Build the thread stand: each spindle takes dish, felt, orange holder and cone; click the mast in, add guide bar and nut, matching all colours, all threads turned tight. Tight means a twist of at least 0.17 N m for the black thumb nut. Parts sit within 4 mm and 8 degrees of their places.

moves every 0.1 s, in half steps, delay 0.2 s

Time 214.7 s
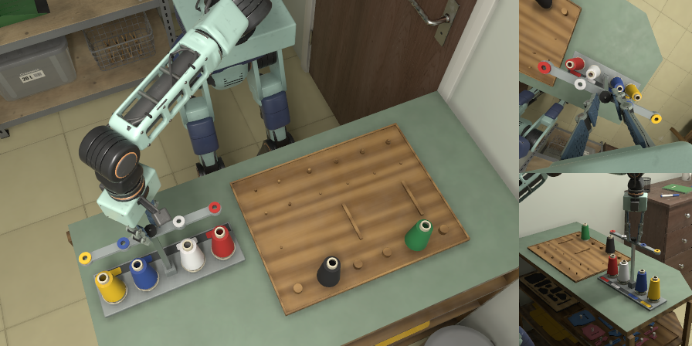C560 R440737354500600501467501406031e486664428

R500498500500392500500e486488509
R500500500500390500500
R501502498500390500500
R500500500500392500500
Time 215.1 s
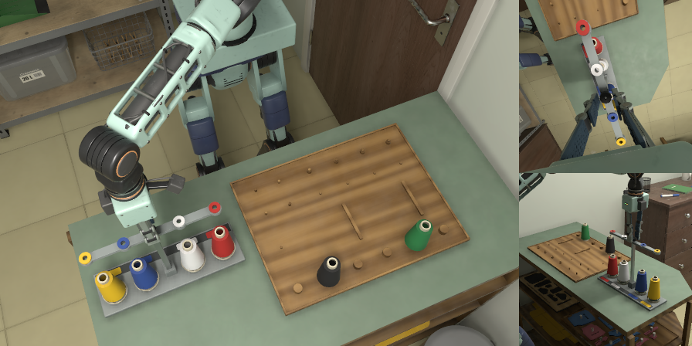C560 R440737354500600501545501411031e483660430

R502498501500392500500
R500500500500392500500e487490507
R500500500500392500500
R500500500500392500500
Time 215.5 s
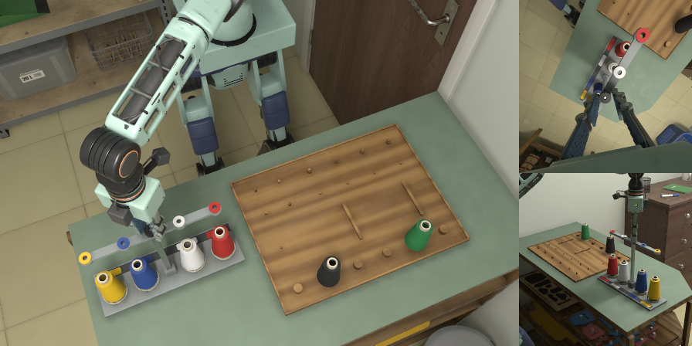C560 R440737354500600501596501473031e479657432

R499500502500392500500
R500500500500392500500
R501500498500392500500
R500500500500392500500e486494506
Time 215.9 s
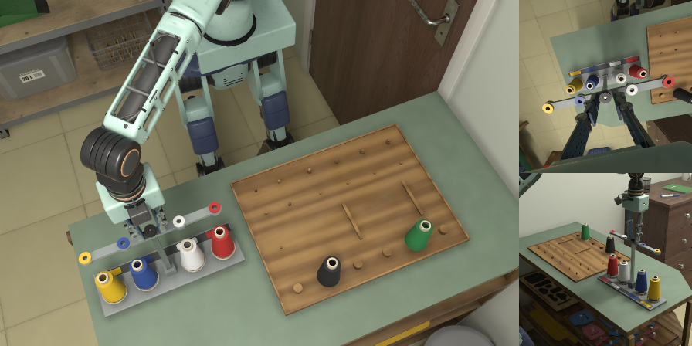C560 R440737354499600501586500552031e475655433

R499500502500392500500
R500500500500392500500
R500498500498390499500
R500498500500392500500
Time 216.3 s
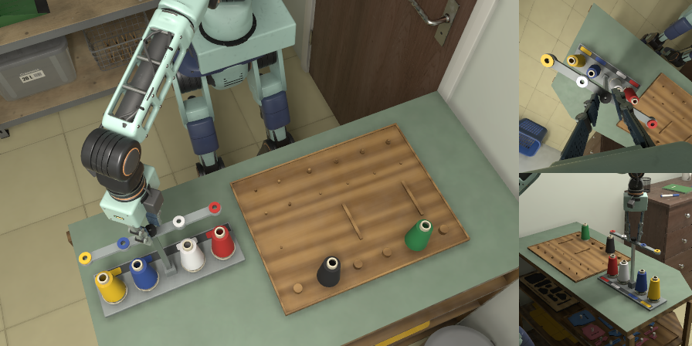C560 R440737354499600501522499598031e471654435

R500500500500392500500
R500500500500416500500
R500500500500458500500
hold
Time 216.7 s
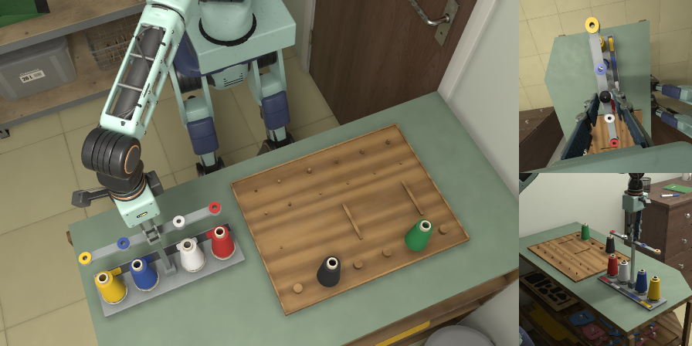C560 R440737354499600501444499583031e466652436

hold
hold
R500500500500502500486
hold
